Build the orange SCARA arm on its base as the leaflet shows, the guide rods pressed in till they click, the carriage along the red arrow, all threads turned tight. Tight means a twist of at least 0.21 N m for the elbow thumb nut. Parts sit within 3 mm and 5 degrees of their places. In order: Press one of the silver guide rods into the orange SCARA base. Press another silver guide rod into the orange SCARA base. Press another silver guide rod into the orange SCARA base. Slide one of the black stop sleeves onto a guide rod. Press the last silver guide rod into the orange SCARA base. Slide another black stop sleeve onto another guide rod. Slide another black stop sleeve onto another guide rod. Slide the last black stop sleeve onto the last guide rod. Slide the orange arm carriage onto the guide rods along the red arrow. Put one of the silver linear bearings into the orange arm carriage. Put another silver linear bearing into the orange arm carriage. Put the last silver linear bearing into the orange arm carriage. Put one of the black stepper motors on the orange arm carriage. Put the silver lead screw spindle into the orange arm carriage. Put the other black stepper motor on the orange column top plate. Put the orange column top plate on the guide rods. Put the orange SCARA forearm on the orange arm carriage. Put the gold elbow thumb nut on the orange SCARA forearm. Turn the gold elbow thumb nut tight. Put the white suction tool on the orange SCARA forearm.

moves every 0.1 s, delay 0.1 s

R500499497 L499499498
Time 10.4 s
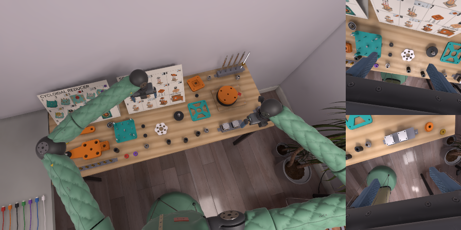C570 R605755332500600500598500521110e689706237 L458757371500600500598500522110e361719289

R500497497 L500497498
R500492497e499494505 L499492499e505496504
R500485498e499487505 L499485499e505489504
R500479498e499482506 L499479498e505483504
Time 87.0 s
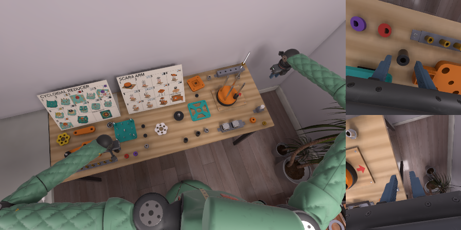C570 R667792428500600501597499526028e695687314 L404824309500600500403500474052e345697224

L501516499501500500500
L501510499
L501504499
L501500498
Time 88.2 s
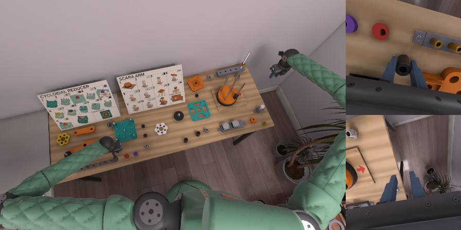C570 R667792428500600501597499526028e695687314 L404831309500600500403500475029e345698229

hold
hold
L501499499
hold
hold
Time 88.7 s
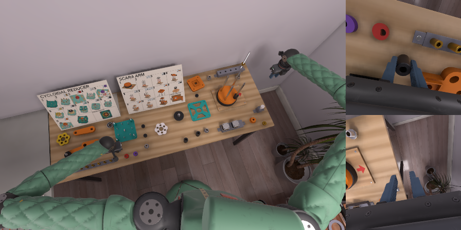C570 R667792428500600501597499526028e695687314 L404831309500600500403500474029e345698229

hold
L501488499
L502477500
L506464503
L513455506500499500500e501501490
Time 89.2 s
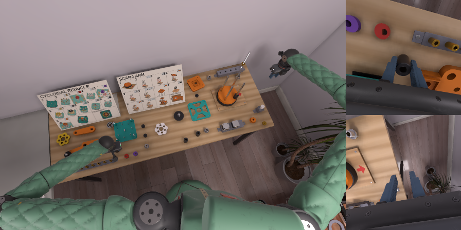C570 R667792428500600501597499526028e695686314 L404825309500600500403500474029e345696224

L525454513
L534459519500499500500
L540464523500499500500
L543469525500498500500
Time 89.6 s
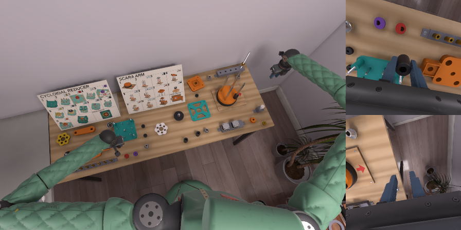C570 R667792428500600501597499526028e695687314 L415807316500600500404500473029e345697228

L545472525
L546475524500499500500
L548475525500498500500
L547477525
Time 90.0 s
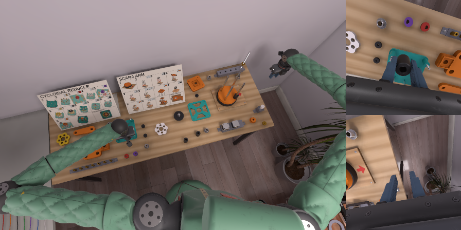C570 R667792429501600500597499526028e695686314 L434797327500600500404500471029e347699248

L548478526500498500500e516500568
L548480527500498500500e519498568
L547480527501498500500e522495566
L547481526500498500500
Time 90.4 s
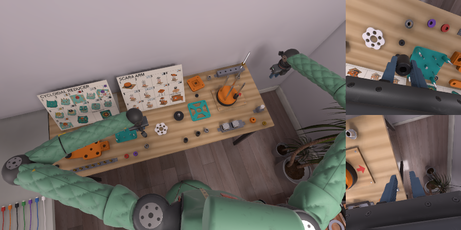C570 R667792428500600501597499526028e695686314 L453788338499600500405499468029e353698274

L547481526500498499500
L550482526500498499500
L549483526501498500500e534494561
L548482526501498500500
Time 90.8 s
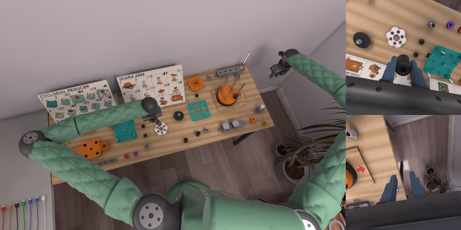C570 R667792428500600501597499526028e695686313 L473781350500600500406500465029e365696298

L547483526500498500500
L548483527500498500500
L548484527500498500500e543496550
L547484526500497499500e543495545
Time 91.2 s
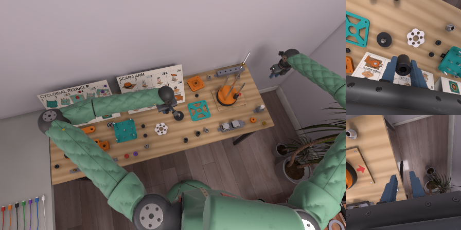C570 R667792428500600501597500526028e696686313 L493774362499600500407499462029e380693318

L548484526501497499500e545495543
L548484527e547496541
L547484527501498500500e547495538
L547486526500498500500e549497536
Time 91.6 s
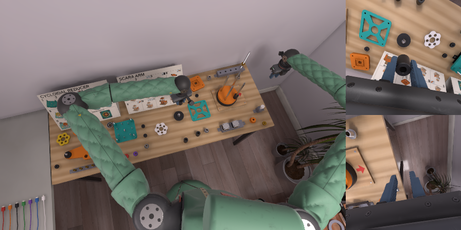C570 R667792428500600501597500526028e696686313 L514768374500600500409500459029e398690334

L547486526500498500500e551497534
L547486527500498500500
L547485528501498499500
L547487527501498499500
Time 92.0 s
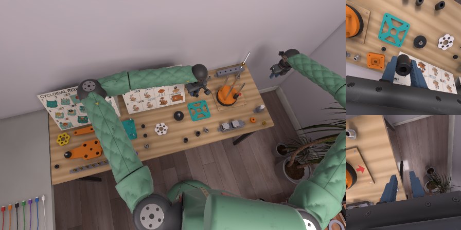C570 R667792428500600501597500526028e696686313 L534763386499600499410499456029e418688346

L547487527501498499500
L547488526501498500500
L547488526501498500500e557499520
L548488527501498500500e559500518
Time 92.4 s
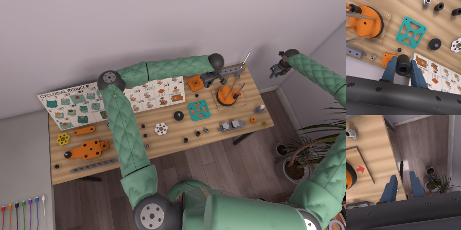C570 R667792428500600501597500526028e696686313 L554758397499600500411499454029e439686355

L548489528501498499500e561501516
L546492527501498499500
L544496526501498499500
L540501523
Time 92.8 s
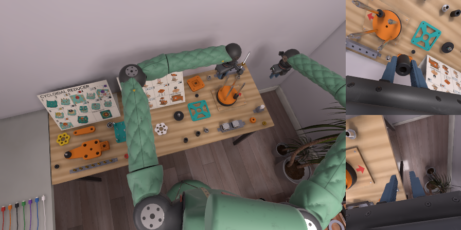C570 R667792428500600501597500526028e696686313 L575755409500600500413500451029e461686360

L526508515501499500500
L511512507
L501509502
hold
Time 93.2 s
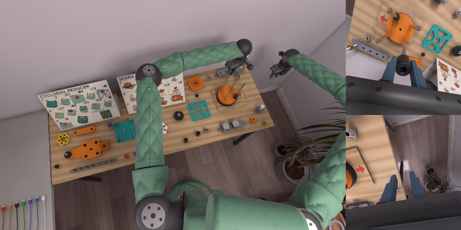C570 R667792428500600501597500526028e696685313 L585759415499600500413500450029e470689361

hold
hold
hold
hold
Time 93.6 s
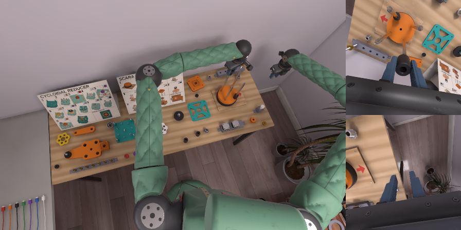C570 R667792428500600501597500526028e696685313 L585759415500600501413500450029e470689361

L498499499
L496498499
hold
hold
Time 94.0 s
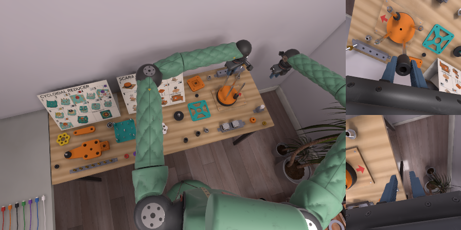C570 R667792428500600501597500526028e696685313 L585759416500600501413500450029e469689361

hold
hold
L499500498
L499501497
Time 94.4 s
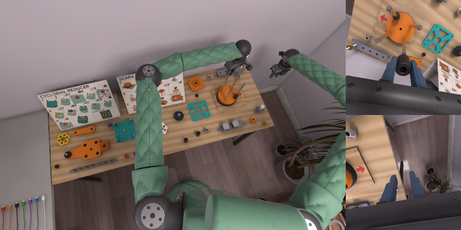C570 R667792428500600501597500526028e696685313 L585759415500600501413500450029e469689361

L498503497
L498503498
L498504498
L499504499
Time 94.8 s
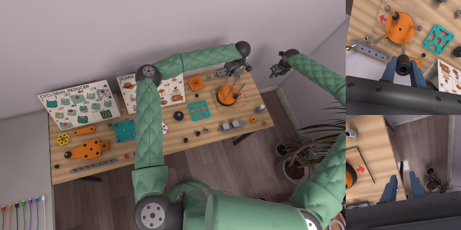C570 R667792428500600501597500526028e696685313 L584761415500600501413500450029e469690361

L499504499
L499504499
L499504498
L499504498
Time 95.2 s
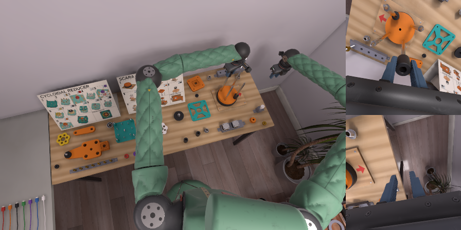C570 R667792428500600501597500526028e696685313 L584764415500600501413500450029e469691361

L499504499
L498504499
L499504499
L499503499
